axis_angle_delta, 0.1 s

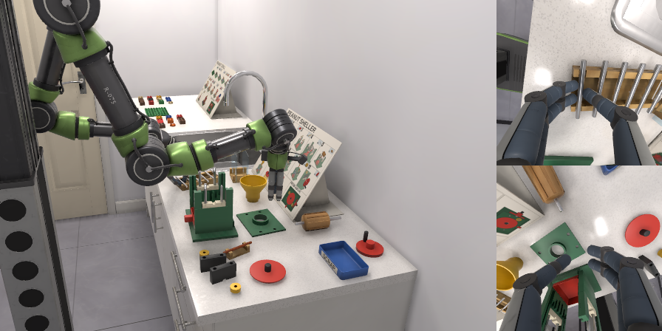R 578 -169 151, 0 0 -100, -41 -91 0, 24, tips 0 -21 145, 12 20 147, -12 20 147. L 371 246 29, 17 4 -99, 96 23 17, 6, tips 0 14 146, 12 -10 147, -12 -10 147. Base. Camera 124 -1182 709, 31 86 -39, 94 -33 3

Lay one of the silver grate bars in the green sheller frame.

right position: 0.0 0.0 0.0; gripper: 2.4; thumb: 0.0 0.1 0.0; index: 0.0 0.0 0.0; middle: 0.0 -0.1 0.0
left position: 0.0 0.0 0.0; gripper: 0.3; thumb: 0.0 -0.4 -0.2; index: 0.0 0.0 -0.1; middle: 0.0 0.2 -0.1
base: 0.0 0.0 0.0
